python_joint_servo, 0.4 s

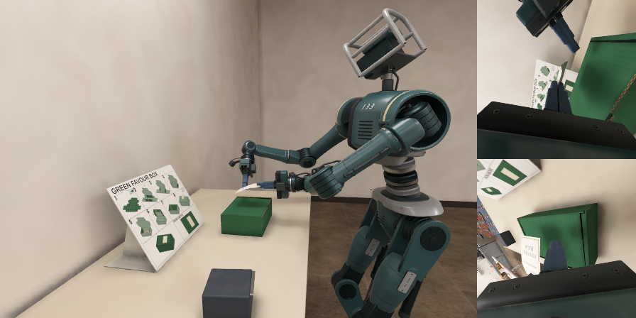R joints 39 31 -19 74 72 -90 26, 555 -232 920, 13 59 -79, -19 -77 -61, 0. L joints 56 -1 -104 87 -33 -81 12, 489 -139 951, 97 -25 -6, -6 2 -100, 0. Torso joints 444. Base. Camera 558 1087 1266, 2 -99 -16, -100 -1 -4
right.servo_j([0.683, 0.536, -0.334, 1.286, 1.255, -1.579, 0.451])
right.gripper.move(0.000)
left.servo_j([0.974, -0.022, -1.817, 1.512, -0.568, -1.417, 0.210])
left.gripper.move(0.000)
torso.move(0.444)
base.move(0.000, 0.000, 0.000)

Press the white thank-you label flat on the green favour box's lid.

left.servo_j([0.898, -0.045, -1.841, 1.374, -0.593, -1.339, 0.278])
